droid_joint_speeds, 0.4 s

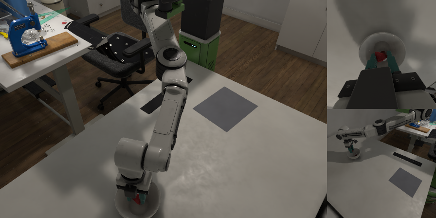R joints -61 79 92 35 -86 -80 -2, 839 418 894, 0 -1 -100, 47 -88 0, 33. Torso joints 450. Camera 1110 759 1690, -55 -47 -70, -65 76 0

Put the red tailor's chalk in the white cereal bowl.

[0.01, -0.01, 0.00, -0.02, 0.00, 0.01, 0.01, 1.00, 0.000]
